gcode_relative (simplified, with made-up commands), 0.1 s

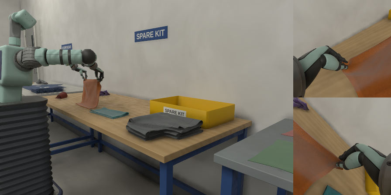R 567 -120 215, 6 7 -100, 100 -1 6, 0, tips 13 32 105, 19 42 106, 3 37 104. L 569 120 214, 6 -34 -94, -100 -2 -6, 0, tips 11 -34 105, 19 -44 106, 4 -42 105. Base. Camera -321 -1569 349, 68 71 -16, 72 -69 0

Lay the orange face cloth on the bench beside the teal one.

T1 G91 G1 X7.7 Y-0.7 Z-7.3
T2 G91 G1 X7.0 Y0.5 Z-7.5
